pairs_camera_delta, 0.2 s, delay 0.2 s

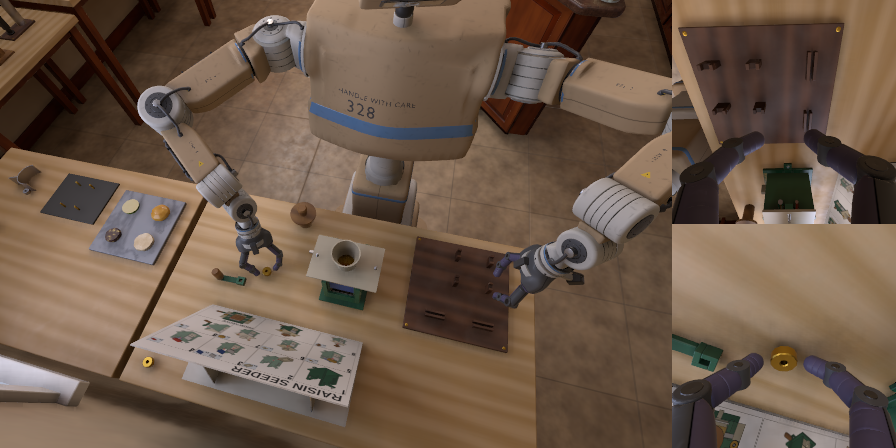R -197 126 966, 13 73 67, 96 -26 9, 36, tips 0 -27 146, 0 26 147. L 355 131 750, -18 42 89, -23 86 -45, 35, tips 0 26 146, 0 -26 147. Base. Camera 913, -4 -47 -88

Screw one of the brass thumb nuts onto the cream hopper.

R: position x=+0 y=+3 z=+5 rotation rx=-0.2 ry=-0.1 rz=+0.0 thumb thumb_x=+0 thumb_y=+0 thumb_z=+0 index index_x=+0 index_y=+0 index_z=+0 | L: position x=+0 y=+0 z=+0 rotation rx=+0.0 ry=-0.1 rz=+0.0 grip=+1 thumb thumb_x=+0 thumb_y=+0 thumb_z=+0 index index_x=+0 index_y=+0 index_z=+0 | base forward=+0 left=+0 turn_left=+0.0
